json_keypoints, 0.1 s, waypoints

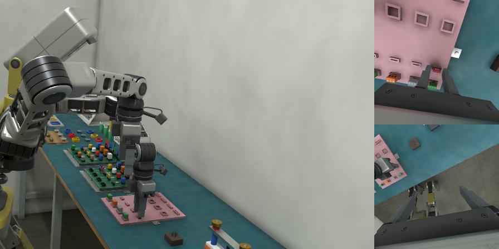R 321 -243 283, 0 0 -100, 0 -100 0, 110. L 420 -14 32, 0 0 -100, 24 -97 0, 29. Base. Camera 133 -1406 695, 28 93 -24, 96 -26 12
{"right": {"points": [321.5, -243.1, 403.5, 321.5, -177.9, 283.6, 321.5, -307.9, 283.4]}, "left": {"points": [420.3, -14.4, 152.5, 425.7, -37.7, 32.4, 414.2, 9.5, 32.5]}, "base": [0.0, 0.0, 0.000]}

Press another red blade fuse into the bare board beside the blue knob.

{"right": {"points": [321.6, -243.1, 403.1, 321.6, -178.0, 283.2, 321.6, -308.0, 283.0]}, "left": {"points": [420.5, -14.9, 149.9, 425.8, -38.0, 29.7, 414.2, 9.2, 30.0]}, "base": [0.4, 0.2, 0.001]}
